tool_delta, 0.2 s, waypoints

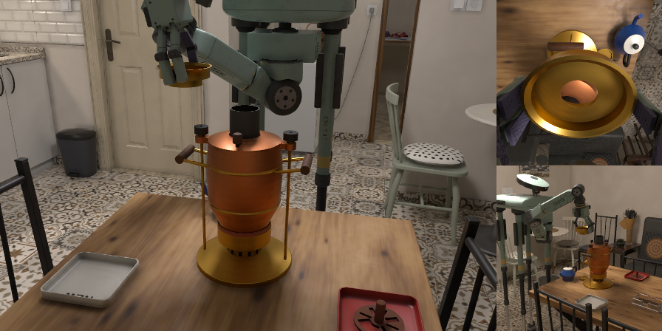R -119 138 867, 22 97 -4, 21 0 98, 103. Base. Camera 522, 0 35 94, 100 -1 0

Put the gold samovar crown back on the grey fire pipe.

R447488513500500500490 B500500500
